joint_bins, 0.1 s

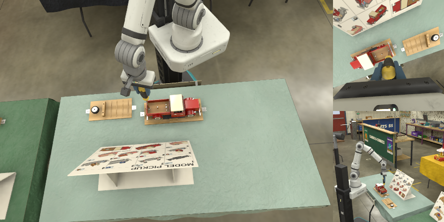R joints 58 9 126 0 45 164, 268 -329 232, 0 0 -100, -67 -74 0, 31. Torso joints 531. Base. Camera 658 -393 892, -37 14 -92, 48 88 -6

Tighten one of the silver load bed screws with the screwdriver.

128 127 127 128 130 125 50 128 128 128 128
